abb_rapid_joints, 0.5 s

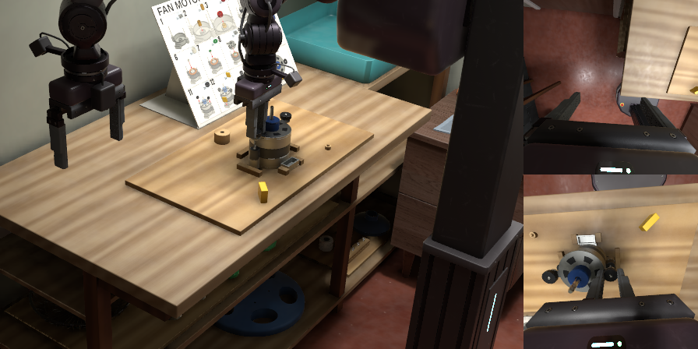R joints 69 32 -107 86 -60 -16 -40, 438 -148 108, 0 0 -100, -3 100 0, 23. L joints -38 127 8 115 -46 12 136, 401 370 294, 0 0 -100, 0 -100 0, 110. Torso joints 894. Base. Camera -478 1218 953, 47 -72 -50, -82 -57 6
T_ROB_R: MoveAbsJ [68.5,32.3,-106.9,85.8,-59.9,-16.2,-39.6], vmax, fine, tool0;
T_ROB_R: g_MoveTo 23.5;
T_ROB_L: MoveAbsJ [-37.9,127.3,7.7,115.4,-45.9,12.0,135.7], vmax, fine, tool0;
T_ROB_L: g_MoveTo 110.0;
Set_torso [893.5];
Set_base [0.0,0.0,0.0];

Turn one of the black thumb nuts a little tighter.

T_ROB_R: MoveAbsJ [60.1,33.8,-94.3,84.3,-65.6,-22.5,16.4], vmax, fine, tool0;
T_ROB_R: g_MoveTo 0.0;
T_ROB_L: MoveAbsJ [-38.0,127.3,7.6,115.4,-45.8,11.8,135.7], vmax, fine, tool0;
Set_torso [894.8];
